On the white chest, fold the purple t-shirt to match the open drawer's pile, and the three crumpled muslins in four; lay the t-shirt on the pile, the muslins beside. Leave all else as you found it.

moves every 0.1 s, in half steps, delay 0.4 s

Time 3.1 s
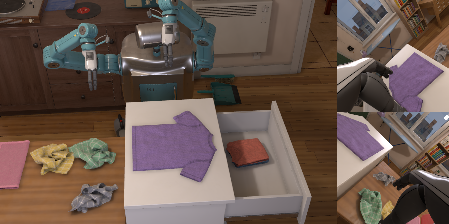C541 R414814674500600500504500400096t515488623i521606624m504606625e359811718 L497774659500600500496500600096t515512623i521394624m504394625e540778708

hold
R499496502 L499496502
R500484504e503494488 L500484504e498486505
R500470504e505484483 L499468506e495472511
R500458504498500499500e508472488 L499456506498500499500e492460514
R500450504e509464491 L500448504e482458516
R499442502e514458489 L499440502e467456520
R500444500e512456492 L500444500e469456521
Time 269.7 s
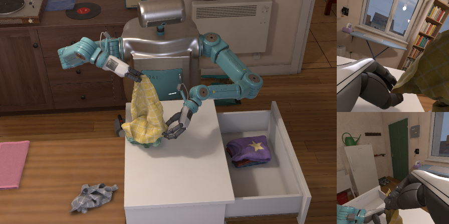C541 R471759605568566531550489414000t513542626i521549625m504552626e395773660 L493822595415548478475500597013t515468624i521441625m504438625e589818664

Lt500495500i500506499m500505500
Lt500494500i500506498m500505500
Li500503499m500505500
Lt500497499m500505500
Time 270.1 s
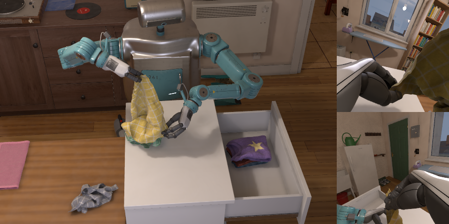C541 R471759605568566531550489414000t513542626i521549625m504552626e395773660 L493822595415548478475500597002t515462625i521447626m504444625e589818664

Lt501492497i499507498m500501499
Lt501487495i499510496m500502498
Lt501483494i499512495m500503497
hold
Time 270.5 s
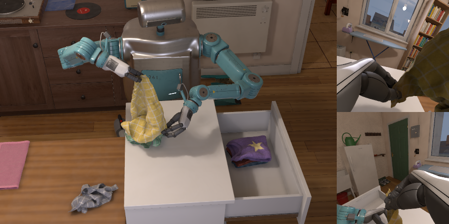C541 R471759605568566531550489414000t513542626i521549625m504552626e395773660 L493822595415548478475500597000t515461626i521448626m504449625e589818664

hold
hold
hold
Lm501503499
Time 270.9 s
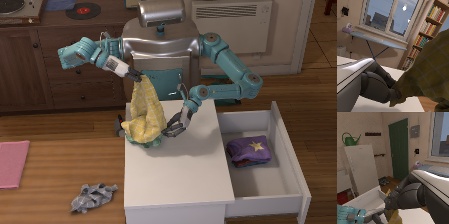C541 R471759605568566531550489414000t513542626i521549625m504552626e395773660 L493822595415548478475500597000t515461625i521450625m504451625e589818664

hold
R499500497500502500500 L507496499501502498500
R499502497499504502500 L516490498502502496500
R497504497499508502500 L530482496501502492500
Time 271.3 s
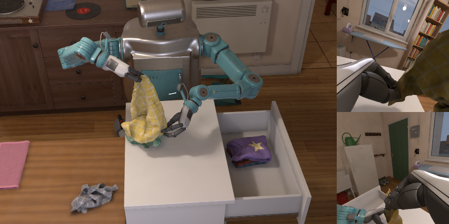C541 R471759605568566531550489414000t513542626i521549625m504552626e395773660 L493822595415548478475500597000t514461625i522451625m504451625e589818664

R496504494497512503500 L542474495503504488500
R495504491497514503500 L546470494505504485500e525450509
R495506491498514504500 L545466496505504485500
R495510491498514504500 L545466496505504485500
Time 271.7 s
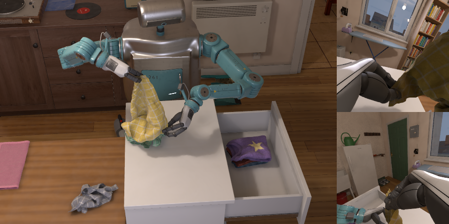C541 R471759604568566530549489413000t513542626i521549625m504552626e395773661 L495821594415549479476500597000t514461625i522452625m504451625e590817665

R495508491497514503500 L543464497505506485500
R493508490498514504500 L541462496505506485500
R494508489498514504500 L538460497505504485500
R494510489498514505500 L538458499502502486500
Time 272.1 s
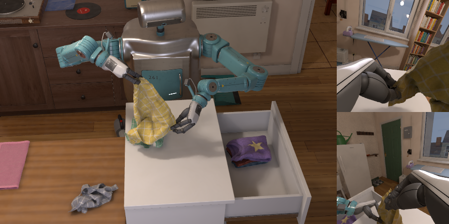C541 R470760603569568523541489409000t513542626i521549625m504552626e392773662 L504815594420557482478499598000t514461625i522452625m504451625e595808667

R495510491498516505500 L536458503497502483500
R493510490496516505500 L535456505496500481500
R494510489496516505500 L534454502496500481500
R495512487497516507500 L530452500494500480500e499460506
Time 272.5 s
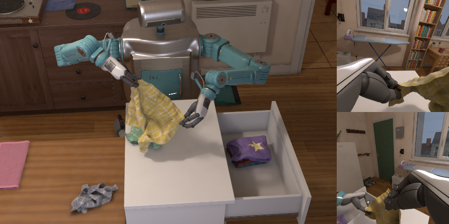C541 R469762600570570514532488406000t513542626i521549625m504552626e390772664 L513808593426566487482498598000t514461625i522452625m504451625e597801668

R494512489497516507500 L528452501494500480500
R495514491498516505500 L527450503494498480500
R496516489498518505500e498484510 L523450503495500482500
R498516490497518507500 L519448502496500481500
